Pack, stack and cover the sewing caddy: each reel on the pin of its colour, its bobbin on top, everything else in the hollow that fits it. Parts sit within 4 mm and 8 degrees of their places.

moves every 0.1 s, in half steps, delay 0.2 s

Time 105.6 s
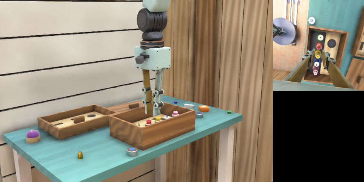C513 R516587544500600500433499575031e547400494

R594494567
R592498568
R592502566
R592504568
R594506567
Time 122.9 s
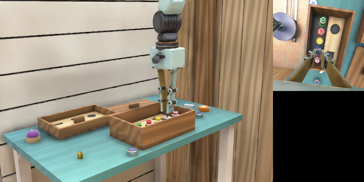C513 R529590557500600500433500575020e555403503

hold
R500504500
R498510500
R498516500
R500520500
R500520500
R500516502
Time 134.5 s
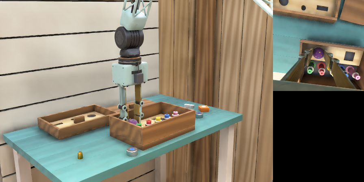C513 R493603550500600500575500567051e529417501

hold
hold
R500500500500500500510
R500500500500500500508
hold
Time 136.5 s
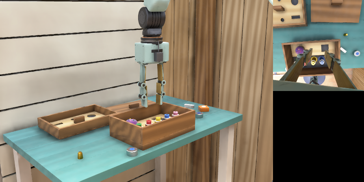C513 R517585571499600499588501548060e549408505

R590502576502512498500
R590504576504512497500
R590506576504512497500
R588510576504512497500
R588510576502512498500
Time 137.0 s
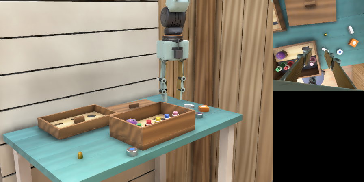C513 R542586592499600499593501537060e567414518

R590512574502514498500
R590516576504514497500
R590518574504514497500
R588520575504516497500
R581524570504518497500
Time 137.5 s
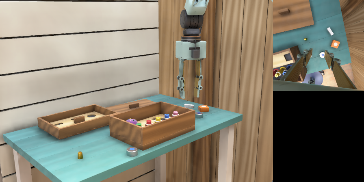C513 R565589612499600498597501526060e581423529

R573528563504520497500
R552530546504518497500
R531528527504516497500
R512520510504510497500
R503508504
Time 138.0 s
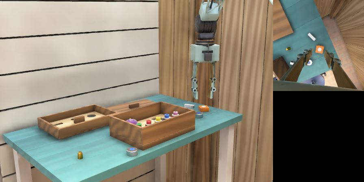C513 R581596625499600498599501511060e590433537

hold
hold
hold
hold
hold
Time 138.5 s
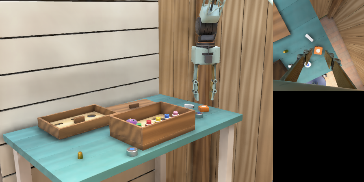C513 R582597626500600500600500508060e590434538

R498526498
R498550498
R498560498
R500548500
R500524500
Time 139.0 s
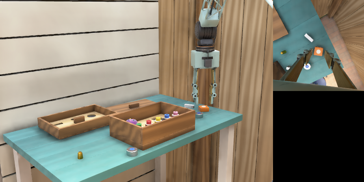C513 R581605626500600499600500508060e590439541

hold
hold
R500500500
hold
hold
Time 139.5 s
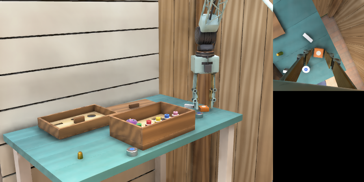C513 R581608626500600500600500508060e590441542

R500500500500500500460
R500500500500500500460
R500500500500500500460
R500500500500500500460
R500500500500500500490
R500500500500500500490
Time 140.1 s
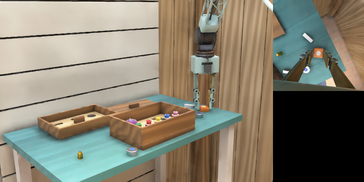C513 R581608626500600500600500508044e590441542

R495490495500496500490
R486470488500488500500
R467450473500480500500
R444438455500476500500
R427438439498476500500
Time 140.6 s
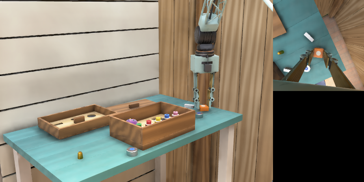C513 R579605624500600500599500514043e588436539

R418442433498478498500
R415450431496480499500
R415458429496482501500
R415462427496482501500
R413466427496482501500
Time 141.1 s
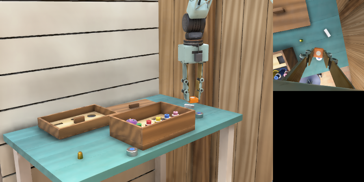C513 R560590608501600502594499533043e576419525

R408474426496480501500
R408484426494480501500
R408498426496480503500
R410516426496478503500
R422538436496476503500
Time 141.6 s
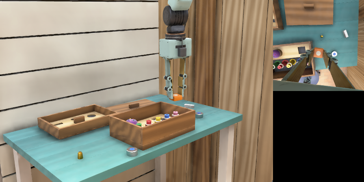C513 R537583589501600502587498549043e562410513

R441560451496476501500
R462568470496480503500
R481560485498488502500
R493536495501494504500
hold
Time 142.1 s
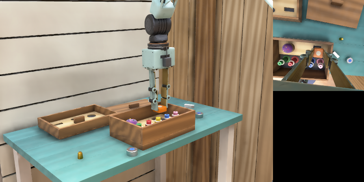C513 R522596576501600500576499565043e550416514

R502502500500498502500
hold
hold
hold
hold
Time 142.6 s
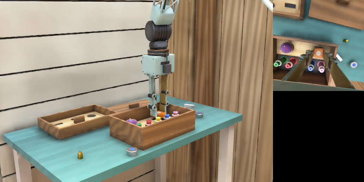C513 R522599576500600500575500567043e551417515

hold
R498502500
R498506500
R498508500
R500510500
R500510500
R500510500
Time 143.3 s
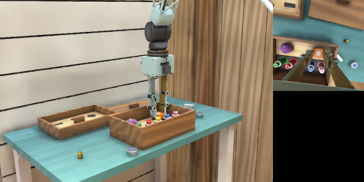C513 R521600576500600500575500567043e550418515

R500508500
R500508500
R500508500
hold
hold
